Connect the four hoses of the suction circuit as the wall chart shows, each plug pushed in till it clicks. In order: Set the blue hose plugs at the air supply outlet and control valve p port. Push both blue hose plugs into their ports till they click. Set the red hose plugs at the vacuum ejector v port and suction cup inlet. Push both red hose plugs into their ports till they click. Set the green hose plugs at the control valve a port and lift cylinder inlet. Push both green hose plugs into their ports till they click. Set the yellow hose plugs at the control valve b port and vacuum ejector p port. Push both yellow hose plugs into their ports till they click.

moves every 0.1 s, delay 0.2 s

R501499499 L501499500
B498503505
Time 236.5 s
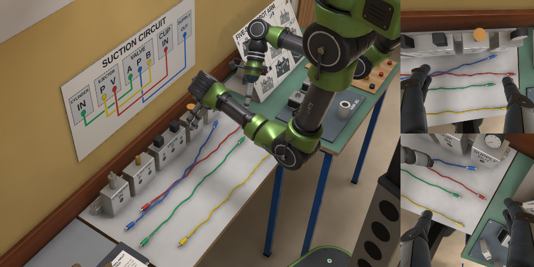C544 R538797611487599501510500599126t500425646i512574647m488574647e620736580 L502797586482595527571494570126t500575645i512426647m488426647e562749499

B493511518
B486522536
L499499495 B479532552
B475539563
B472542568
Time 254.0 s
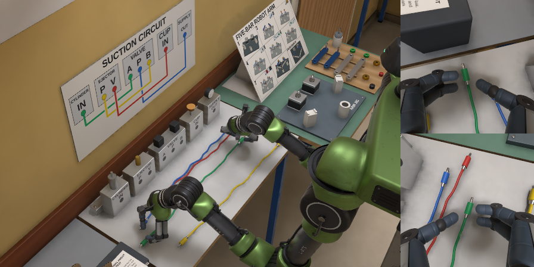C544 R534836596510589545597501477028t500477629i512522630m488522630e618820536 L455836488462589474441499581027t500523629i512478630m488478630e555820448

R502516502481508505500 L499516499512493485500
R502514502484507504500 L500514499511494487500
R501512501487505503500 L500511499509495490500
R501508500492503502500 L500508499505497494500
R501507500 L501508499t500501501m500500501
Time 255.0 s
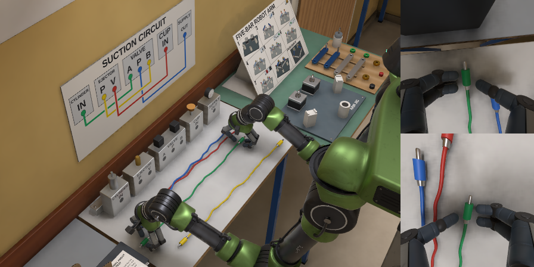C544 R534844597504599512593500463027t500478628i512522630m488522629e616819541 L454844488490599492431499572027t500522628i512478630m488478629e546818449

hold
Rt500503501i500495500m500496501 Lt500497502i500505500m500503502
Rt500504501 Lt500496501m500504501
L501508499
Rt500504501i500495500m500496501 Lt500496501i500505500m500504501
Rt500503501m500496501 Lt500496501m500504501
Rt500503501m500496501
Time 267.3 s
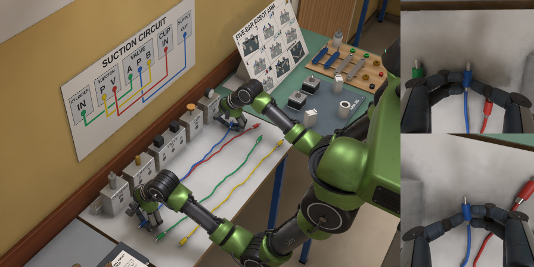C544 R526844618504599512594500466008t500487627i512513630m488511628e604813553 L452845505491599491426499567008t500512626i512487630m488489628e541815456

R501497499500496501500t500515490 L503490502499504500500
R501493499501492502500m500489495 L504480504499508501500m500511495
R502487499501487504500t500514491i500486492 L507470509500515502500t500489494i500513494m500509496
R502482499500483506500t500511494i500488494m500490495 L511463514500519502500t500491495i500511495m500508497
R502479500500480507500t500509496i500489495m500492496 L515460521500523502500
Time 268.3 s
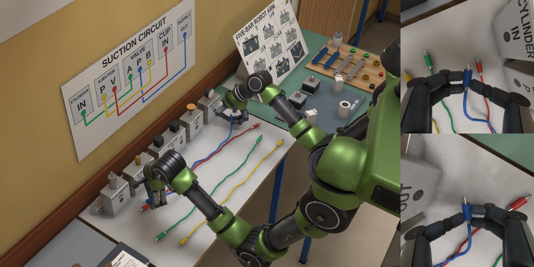C544 R526835618490599511600510499006t500489627i512512631m488511629e607814555 L459826517485599495455498589006t500511626i512487631m488489629e538813460

R502477499499478507500 L532493544500525502500
R502477498499477507500t500511494i500488494m500490495 L532496544500524502500
R504479497499478507500t500510494m500491495 L532499545500524501500
R505484495499478506500 L532501545501524501500
R505496495499478506500 L532503545501524501500
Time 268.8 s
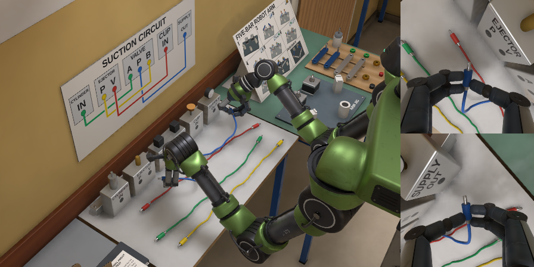C544 R526826617478597505593520530006t500489626i512512631m488511630e607812560 L471822535481598500488498599006t500511626i512487631m488489629e539812467

R502508496499478507500 L531506545501524501500
R500517499499478507500 L528512544500524501500
R498521501499478507500 L525518542500525502500t500489493i500512493m500509495
R498519502499478507500 L519521536501525502500
R498516501499478507500 L513521529501524502500t500487492i500513492m500511494
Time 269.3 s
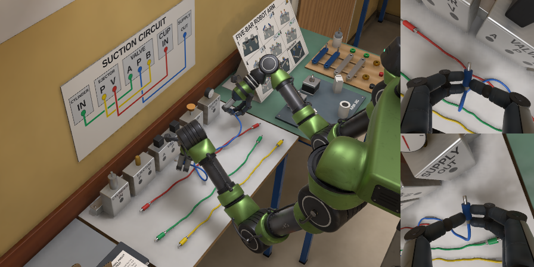C544 R527827616468595496577528557006t500489626i512512631m488511630e607811564 L484825554481598506522498597006t500511626i512488631m488489629e541810473

R498511501499482506500 L509517519501520501500t500486490i500515491m500512493
R499507500500486504500 L505512511501515501500t500485490
R500503500500491502500 L503506505501509500500
L501503502501505500500t500488493i500513493m500510495
R500500499 Lt500490495i500511494m500508496
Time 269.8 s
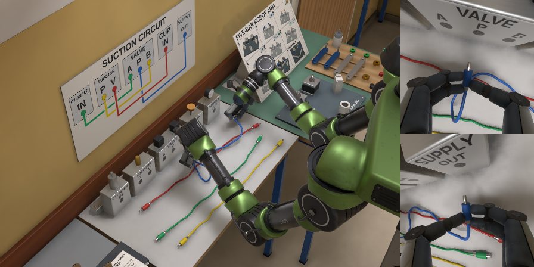C544 R526833617463592486558535574006t500489626i512512631m488511630e606808569 L488832564481597512550499587005t500511626i512488631m488489629e541808478

hold
L500500499500500500500
hold
hold
hold
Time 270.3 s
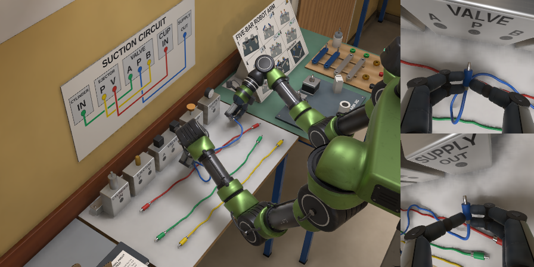C544 R526833617463592485555535576006t500489626i512512631m488511630e605807570 L489833565482597513552498585006t500511627i512488631m488490629e540807478

hold
L500499498
hold
L499499498
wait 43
R493499503498500497500 L494500504498501497500
R486500508495499493500 L487500509495502493500
R478500513494499491500 L480500514494502491500
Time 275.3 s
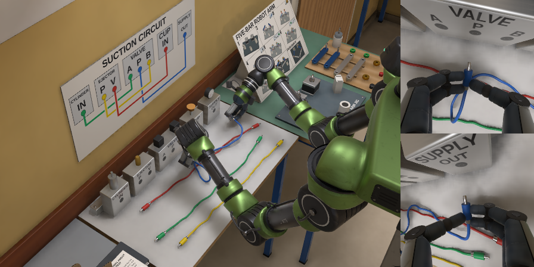C544 R526833617463592485555535576006t500489626i512512631m488511630e605807570 L488833565482597513552498585006t500511627i512488631m488490629e540807478

R476500515494499491500 L478500515494502492500
R481499512496500494500 L482499512496502495500
R488497508t500512493i500487492m500489494 L488498507
R494498504m500490494 L493497504
R495498502t500510494i500488493m500491495 L495498502
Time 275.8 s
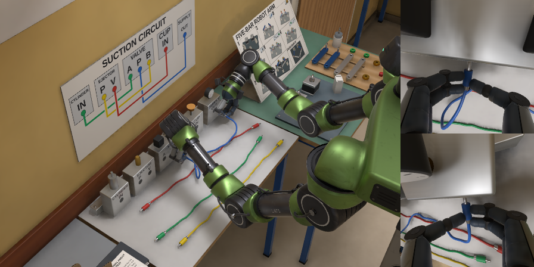C544 R518834622473594477558535573006t500489626i512512631m488511630e597797579 L481834570492599506554500584006t500511627i512488631m488490629e531798486

R495499502 L495499502
R495499502 L495500502
hold
Rt500511494i500487493m500490495 Lt500488492i500512493m500509495
R499499500t500513492i500486492m500488493 L499499500t500486491i500514492m500511494
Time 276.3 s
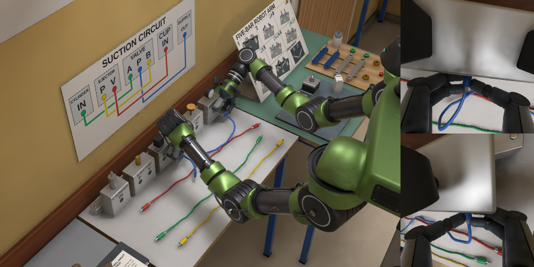C544 R516833623474594477559534573005t500489626i512512631m488511630e594794581 L479833571492600506555500584006t500511627i512488631m488489629e529795488

Rt500514490i500484490m500487492 Lt500485489i500515491m500512493
Rt500515490m500486492 Lt500484489i500516491m500513493
hold
R498499501 L498499501
R496498502 L496498502
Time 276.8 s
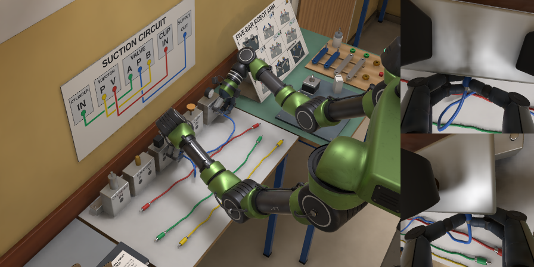C544 R516833624473594477559534573005t500490626i512512631m488511630e594794581 L479833571492600506555500584005t500511627i512488631m488489629e529795489

R495498503 L494498503
R494498504 L494499503
R496498502
R499498500 L499499500
R500498499 L500499499
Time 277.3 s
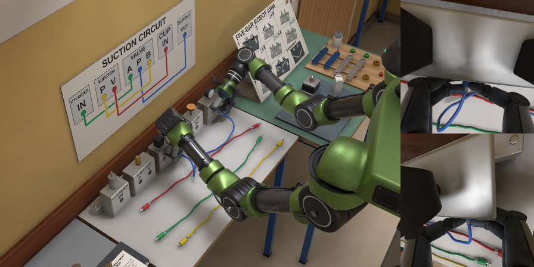C544 R515833624474594477559534573005t500490626i512512631m488511630e593793582 L478833572492600506555500584005t500511627i512488631m488489629e528793489

hold
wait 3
Rt500510494i500489493m500491494 Lt500490493i500511493m500508496
Rt500500501i500498497m500499498 Lt500500499i500502497m500500499
Rt500493503i500504499m500506500 Lt500507502i500496499m500494501
Rt500492503i500505499m500506500 Lt500508503i500495500m500493502
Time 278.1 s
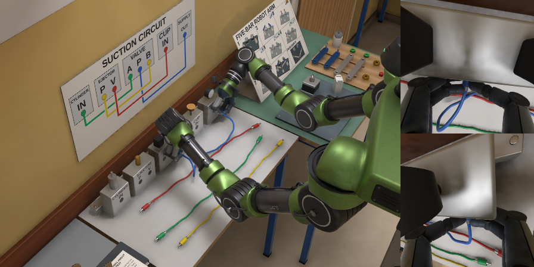C544 R515833624473594477559534573005t500490626i512512631m488511630e593793582 L478833572492599506555500584005t500511627i512488631m488489629e528794489

Rt500492503i500505500m500506501 Lt500508503i500495500m500493502
R501499499t500496502m500503501 Lt500504502
Rt500499500i500501500 Lt500501500i500499500m500499500
R502499498 Lt500499500
R502501498501501501500 L502502497500499501500m500501500
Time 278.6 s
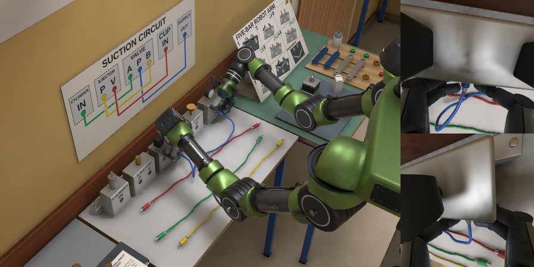C544 R515833625473594477559534573020t500481630i512518631m488518631e593793582 L477833572492599506555500584020t500520630i512482631m488482631e528794489

R502504497502501502500 L502504497500498501500
R501503497502501502500 L502504497
R501502497 L501502498501499501500
hold
hold
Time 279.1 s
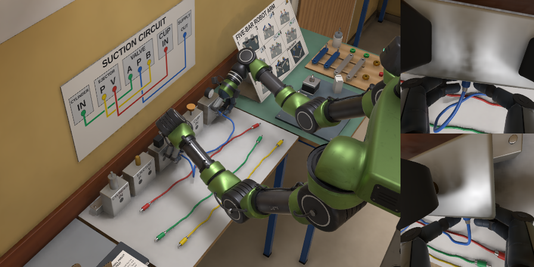C544 R515834624472594479559534573019t500482629i512518631m488518631e595795581 L478834572491599505553500585019t500519630i512482631m488482631e529795488

hold
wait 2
Rt500505500i500495500m500495500 Lt500495500i500505500m500505500
hold
Ri500495500m500495500 Lt500495500i500505500m500505500
Rt500505500i500495500m500495500 Lt500495500i500505500m500505500
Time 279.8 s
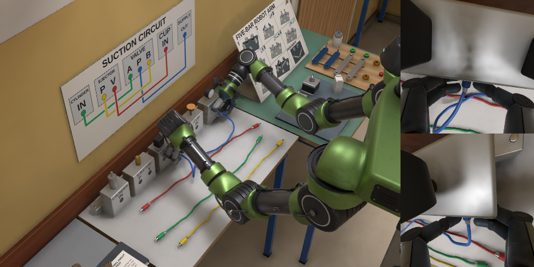C544 R515834624471594479559534573016t500484629i512516631m488516631e595795580 L478835572490599506553500585016t500517630i512484631m488484631e529795488

Rt500499500i500499500m500495500 Lt500495500i500500499m500505500
Rt500501500m500499500 Lt500500499i500499500m500505500
Rt500508495i500493496m500494496 Lt500495497i500505498m500504498
Rt500516489i500488493m500489493 Lt500488492i500511495m500509494
Rt500520485i500484491m500485491 Lt500482487i500516492m500513491
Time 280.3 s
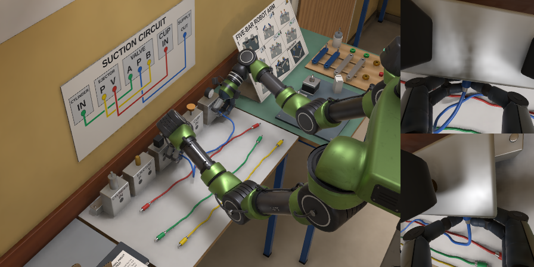C544 R515834624471594479559534573010t500485630i512513631m488511631e595795580 L478835572490599506553500585008t500513630i512486631m488489632e529795488

Lt500481486i500516491m500514491
Lt500484488i500515492m500512492
Rt500517488 Lt500489492i500512494m500508495
R499498500 L498496499t500488492i500514493m500508495
R496498502 L495495501500500500500t500486490i500515492m500509494
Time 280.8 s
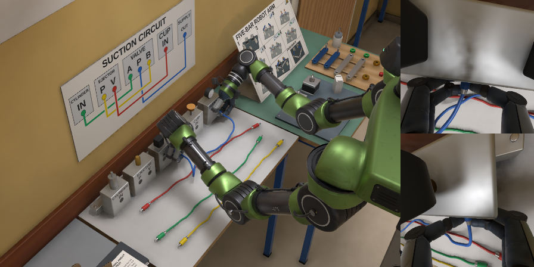C544 R515834624471594479559534573006t500488627i512512630m488511630e595795580 L478835572490599506553500585000t500508627i512488630m488494629e529796488

R494497504 L493495503t500484489i500517491m500510493
R492497506 L491495504
R491498506 L490495505m500510493
L490495505
L491495504
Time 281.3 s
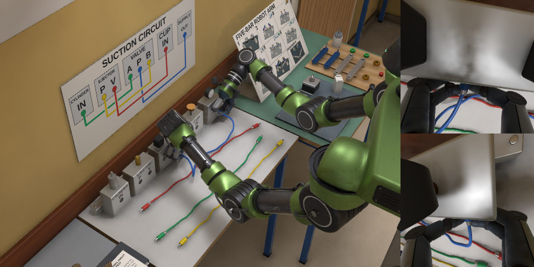C544 R515834624472594479559534573006t500488627i512512630m488511630e594794581 L478835572490599506553500585000t500507627i512487630m488495629e529795489

R497498502 L493495501
R501498499 L496493499
R503498498 L498493497
R503498498 L498493497
L498493497
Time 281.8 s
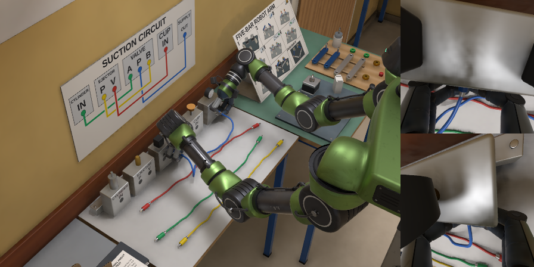C544 R514834625471594479559534573006t500488627i512512630m488511630e593793581 L478836572490599506553500585000t500506626i512489631m488497628e529794489

R502498498
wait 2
Lt500486490i500517490m500508494
Lt500492494i500512493m500503497
Lt500504500i500501497m500492501
Lt500513503i500494499m500486502
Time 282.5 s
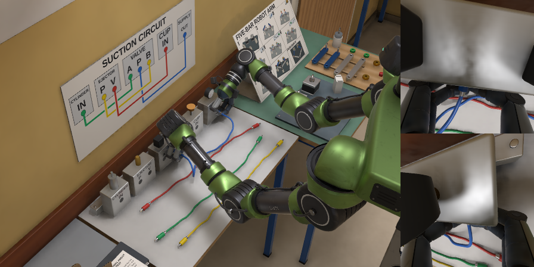C544 R514834625471594479559534573006t500488627i512512630m488511630e594795581 L478836572490599506553500585000t500506626i512489631m488498628e529795488

Lt500513503i500492499m500484502
Lt500512503i500492500m500486502
Lt500506501i500496500
Lt500501500i500499500m500498500
Lm500501500
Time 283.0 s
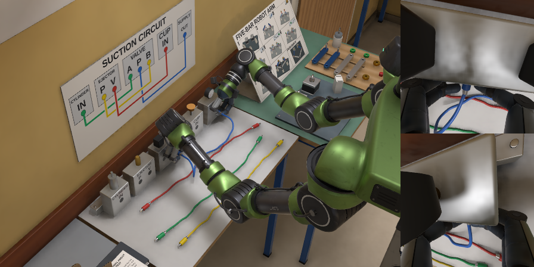C544 R514834625471594479559534573006t500489627i512512631m488511630e594794581 L477834572490599506553500585022t500520630i512481630m488481630e529795488

Lm500502500
Lt500499500m500502500
L502499498
hold
L503499497
hold
L502498498
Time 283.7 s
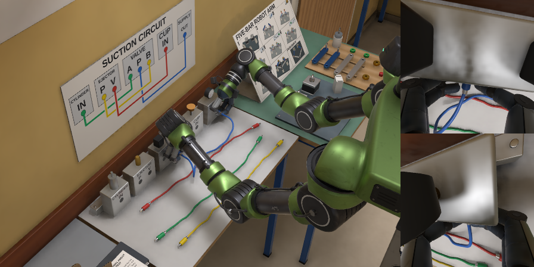C544 R514834625471594479559534573006t500489627i512512631m488511630e594794581 L477834572490599506553500585022t500520629i512481630m488481631e529795488

hold
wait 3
L501498498t500496500i500504500m500504500
Lt500495500i500505500m500505500
L500498497t500495500m500505500
L500498498t500495500i500505500m500505500
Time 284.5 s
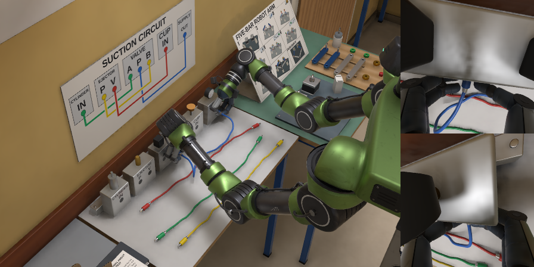C544 R514834625471594479559534573006t500489627i512512631m488511630e594794581 L478834572490599506553500585019t500518629i512482630m488483631e529795488

Lt500495500i500505500m500505500
Lt500495500i500505500m500500499
L498499501t500497498i500502499m500503499
L495500503t500488492i500509495m500510495
L493500504t500482486i500514491m500516491
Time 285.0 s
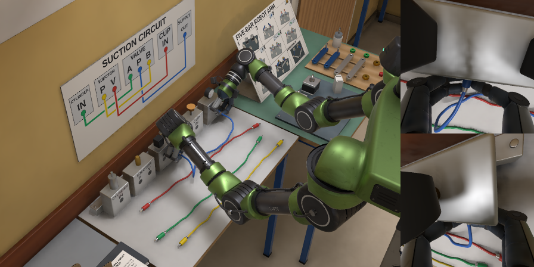C544 R514834625471594479559534573006t500489627i512512631m488511630e594794581 L478834571490599506553500585009t500513630i512487631m488487631e529795488

L492499504t500481486i500516491m500516491
L492497504t500483487i500515492
Lt500484488
L494496502
L496496500
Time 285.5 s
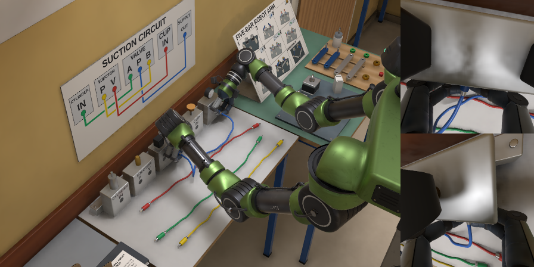C544 R514834625471594479559534573006t500489627i512512631m488511630e594794581 L477835572491599505553500585004t500509627i512488629m488490630e528794489

L498496499
L500496498
hold
hold
hold
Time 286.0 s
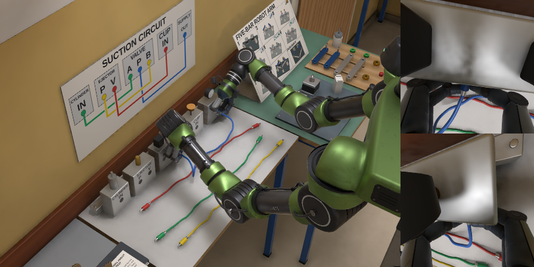C544 R514834625472594479559534573006t500489627i512512631m488511630e594794581 L477835572490599506553500585003t500509627i512488629m488491630e529795488

hold
Lt500487490i500513493m500510493
Lt500495496i500506497m500502497
Lt500506501i500498500m500494500
Lt500509503i500495501m500491501
Lt500510503i500494501m500491501
Li500495501m500492500
L501499498t500503501i500498501m500496500
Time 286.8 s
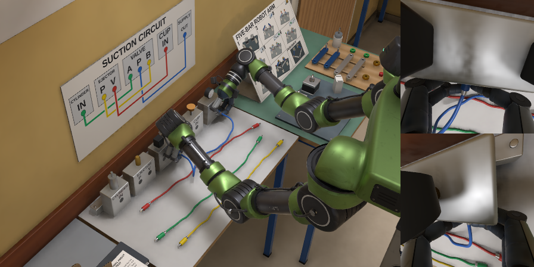C544 R514834625471594479559534573006t500489627i512512631m488511630e594794581 L477834572490599506553500585011t500514628i512486630m488487630e529795488

Lt500499500m500499500
Lt500499500m500501500
L501498498i500501500m500502500
L502497498
L502496498
hold
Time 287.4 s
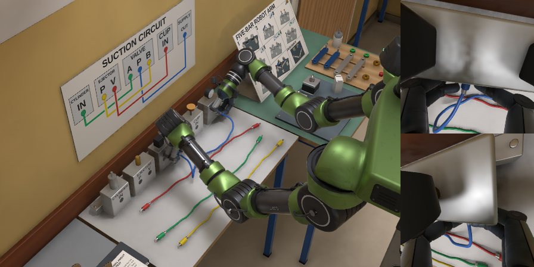C544 R514834625471594479559534573006t500489627i512512631m488511630e594794581 L477834572490599506553500585021t500519630i512482631m488481631e529795488

hold
L501498499
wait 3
Lt500495500i500505500m500504500
Lm500505500
Lt500495500i500505500m500505500
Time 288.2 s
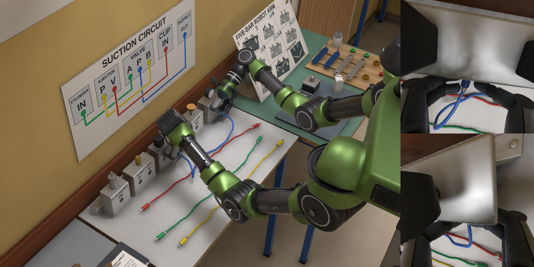C544 R514834625471594479559534573006t500489627i512512631m488511630e594794581 L478833572490599506553500585020t500519630i512482631m488482630e529795488

Lt500495500i500506500m500499500
Lt500495500i500501500
Lt500497498i500503498m500503499
Lt500490492i500509494m500510495
Lt500485487i500515491m500516492
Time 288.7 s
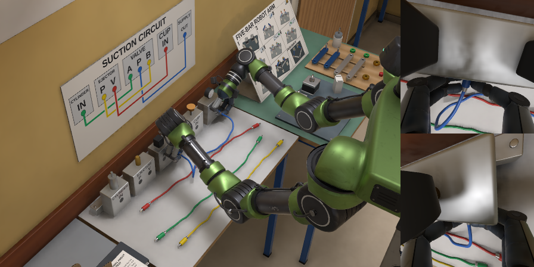C544 R514834625471594479559534573006t500489627i512512631m488511630e594794581 L477833572490599506553500585010t500513630i512487632m488484631e529795488

Lt500482485i500516490m500516491
Lt500483487i500515491m500515492
hold
Lt500484488
hold
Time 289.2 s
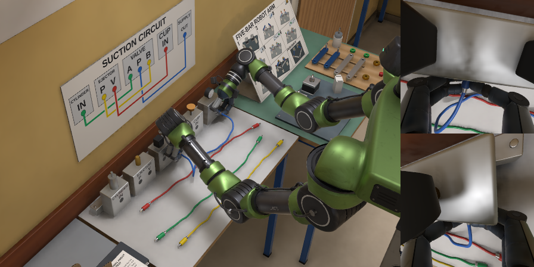C544 R514834625471594479559534573006t500489627i512512631m488511630e594794581 L477833572490599506553500585006t500511627i512488630m488487629e529795488

L501499498
L501500499
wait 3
L501500499502499502500
L501500499503499504500
L498500501503499504500
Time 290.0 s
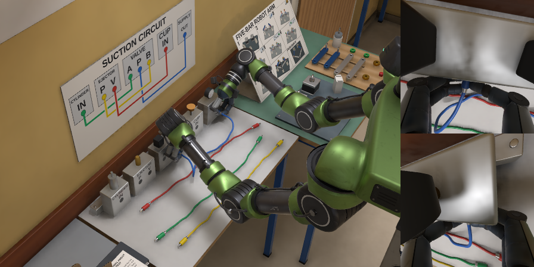C544 R514834625471594479559534573006t500489627i512512631m488511630e594794581 L478833572490599506553500585006t500511627i512488630m488487629e529795488

L495500502
L493500504
L491499505
L491499506
L491499505
